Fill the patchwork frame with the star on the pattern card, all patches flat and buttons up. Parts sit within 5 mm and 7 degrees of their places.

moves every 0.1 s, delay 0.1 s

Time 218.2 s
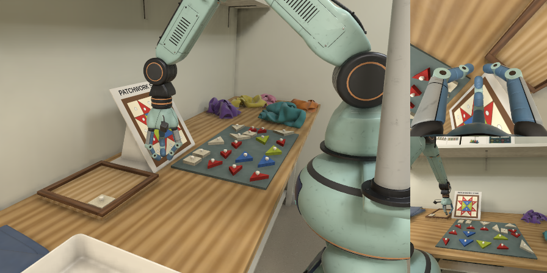C519 R471585457499600499405499531021t500481646i516509646m485509646e524457436

R541500551501487499500
R540500551501487499500
R541500552500486499500
R541500551500486500500
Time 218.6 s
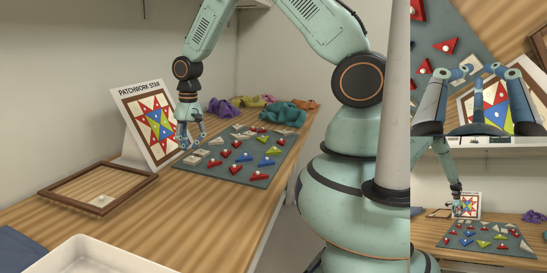C519 R490585479499600499401500511022t500481646i516509647m483510646e532453447

R540500551501487500500
R540501551501487499500
R540501551501487499500
R540501552501487499500
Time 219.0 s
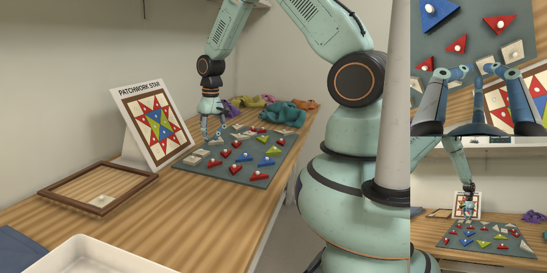C519 R508585500499600499400499491022t500481646i516509647m483510647e541453458

R541501552500487499500
R541500552500486500500
R540500551501486500500
R540501552501487499500
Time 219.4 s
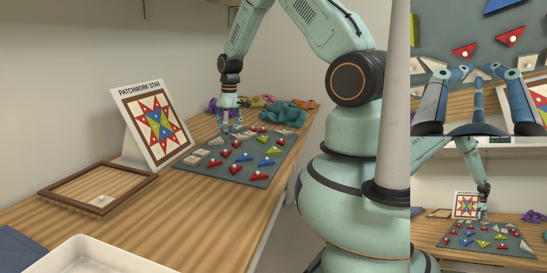C519 R526585522499600499404499471022t500481646i516509647m483510647e550456469

R540501551501487499500
R540501552501487500500
R536502546501488500500
R530505538501490499500
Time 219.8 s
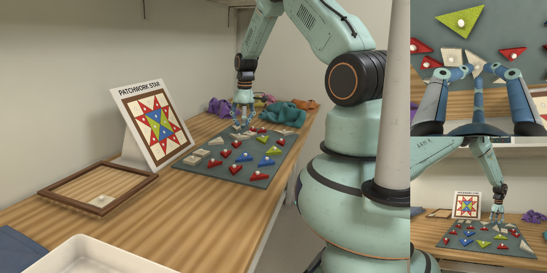C519 R544585544499600499411499454022t500481646i516509647m483510647e559463481

R521509527501493499500
R512512516500496500500
R505508507
hold
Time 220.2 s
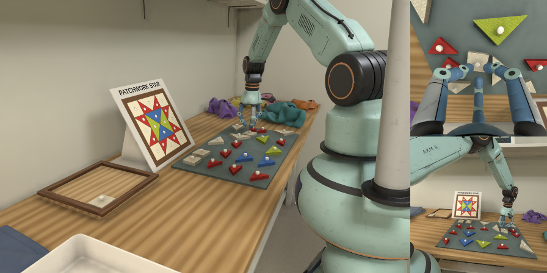C519 R553589554499600499416499445022t500481646i516509647m483510647e564470488

hold
R499507500
R499513501
R499515501
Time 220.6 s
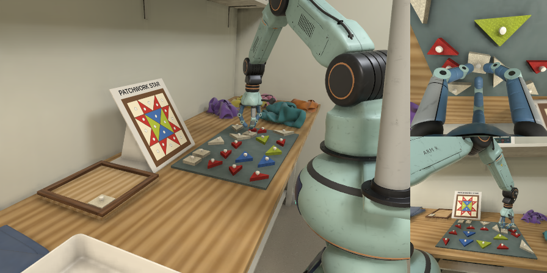C519 R553591554500600499416499445022t500481646i516509647m483510647e564471489

R500513500
R500510499
R500506500
hold
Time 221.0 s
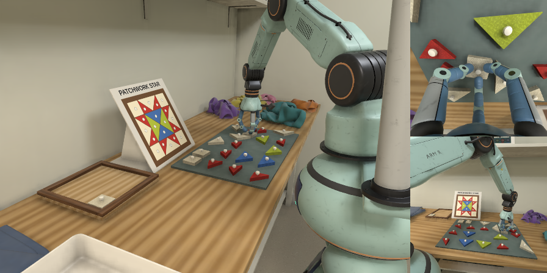C519 R552596554500600499416499445022t500481646i516509647m483510647e564475491

hold
Rt500505500i495497500m504498500
hold
Rt500505500m504498500
Rt500505500i495497500m504497500
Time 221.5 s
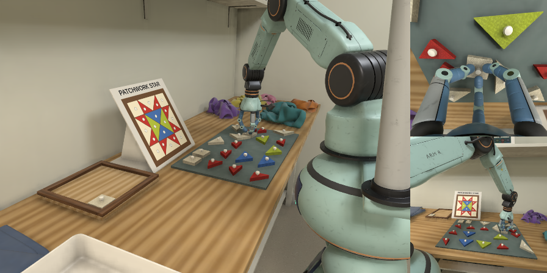C519 R552596554499600499416499445016t500484646i514508647m486508647e564475491

Rt500501500i495497500m504497500
Rt500499500i497499500m504497500
Ri500500499m505498500
Rt500505498i495498497m504498498
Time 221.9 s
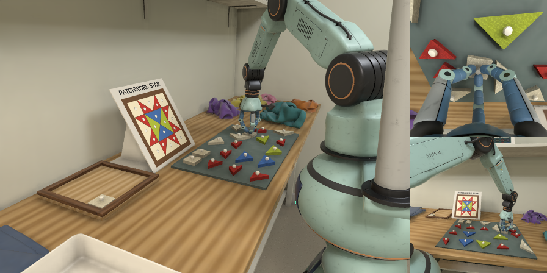C519 R552596554500600499416499445010t500486647i510506647m489506647e564475491

Rt500508497i491495495m507497495
hold
R500497500
R500488500501500499500m506496497
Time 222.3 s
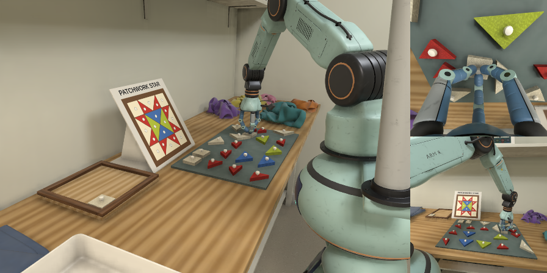C519 R552596554500600499416499445008t500487646i510506647m490506646e564475491

R498481497
R493480492
R486482483500499500500
R478485472500498500500
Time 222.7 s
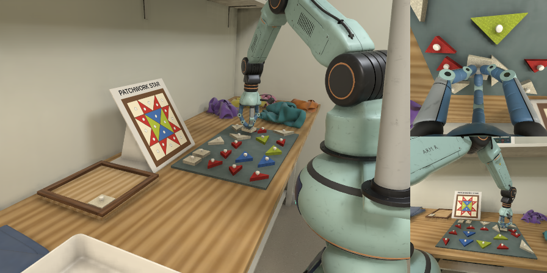C519 R550588552500600501416501445008t500487646i510506647m490505646e563470488

R470489462
R464493452500498500500
R463498447
R463500446499498500500
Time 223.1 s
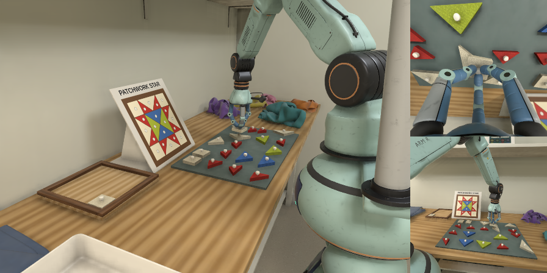C519 R536584534500600502418501443008t500487646i510506647m490505646e557460478

R463500447499497500500m507498497
R463500446
R463500445499498500500
R464500445499498501500
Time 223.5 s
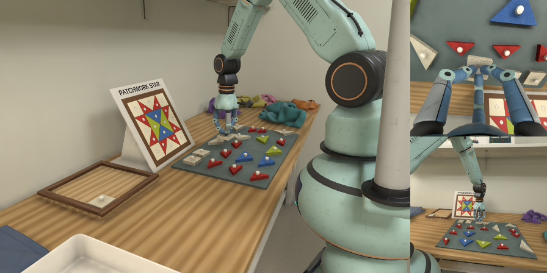C519 R520585511501600501420501441008t500487646i510506647m491506646e548454466

R464501446499498501500
R463500446499498500500
R462500446499498500500
R462500446499498501500
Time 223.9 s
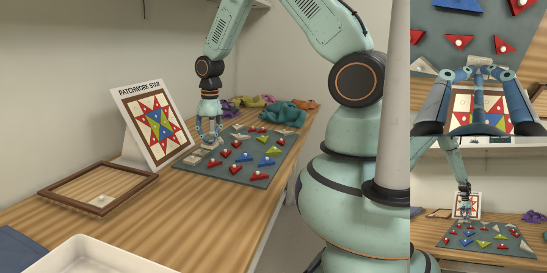C519 R503585488501600501421501438008t500487646i510506647m491506646e540451454

R462501448499498501500
R461501448500498500500
R459500449500497500500
R456500449
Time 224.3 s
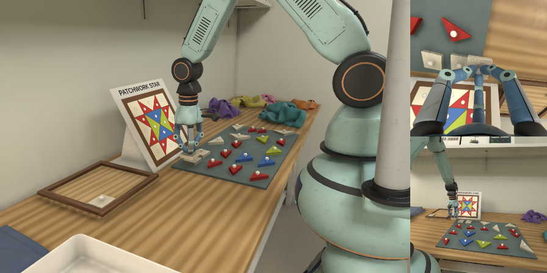C519 R486585465501600502424502436008t500487646i510506647m491506646e532452442

R455501454499498501500i491496496m506497497
R451501458499498501500
R450502467499498501500
R451504483499498500500
